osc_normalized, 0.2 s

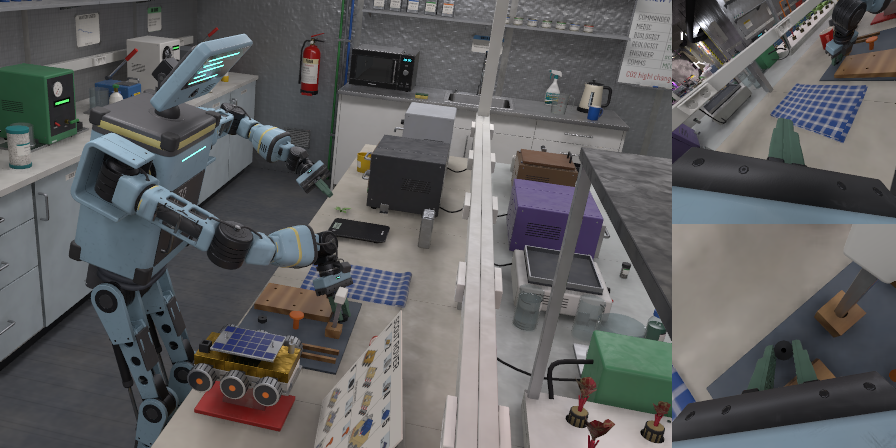R 609 -95 25, 42 -26 -87, -49 -87 2, 24. L 447 386 211, 73 -61 -31, -63 -43 -64, 0. Base. Camera 843 -1728 953, -16 92 -37, 98 20 9

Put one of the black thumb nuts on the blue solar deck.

[0.000, 0.000, 0.028, 0.000, 0.000, 0.000, 0.76, 0.000, 0.000, 0.000, 0.000, 0.000, 0.000, 1.00, 0.000, 0.000, 0.000]
